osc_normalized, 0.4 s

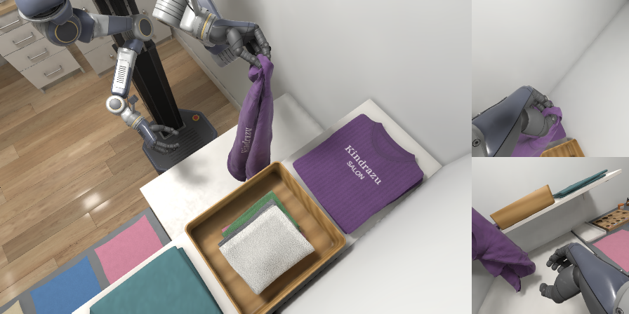R 412 -97 312, 44 76 -48, 86 -50 0, 36, tips 15 21 124, 21 72 125, 4 72 125, -12 72 122, -27 75 109. L 601 117 762, 95 -9 -31, -9 -100 0, 0, tips 18 -47 121, 21 -60 126, 4 -55 125, -12 -51 122, -28 -53 109. Base. Camera 920 -181 1286, -30 22 -93, 59 81 0

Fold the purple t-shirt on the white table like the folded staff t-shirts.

[0.000, 0.000, 0.000, 0.000, 0.000, 0.000, 0.25, 0.000, 0.000, 0.000, 0.000, 0.000, 0.000, 0.000, 0.000, 0.000, 0.000, 0.000, 0.000, 0.000, 0.000, 0.000, 0.000, 0.000, 0.000, 0.000, 0.000, 0.000, 0.99, 0.000, 0.000, 0.000, 0.000, 0.000, 0.000, 0.000, 0.000, 0.000, 0.000, 0.000, 0.000, 0.000, 0.000, 0.000, 0.000, 0.000, 0.000]
